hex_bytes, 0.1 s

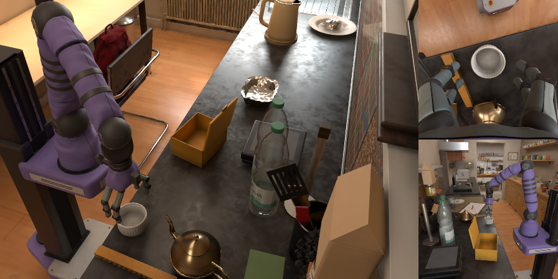R -205 828 667, 0 100 0, 53 0 85, 102, tips 18 -59 147, 18 59 147, -18 59 147, -18 -59 147. Camera 933, 2 66 75, 100 -3 0

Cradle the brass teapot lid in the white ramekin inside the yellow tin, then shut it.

7FF7FF866800800800313800800800800800800800800800800800800
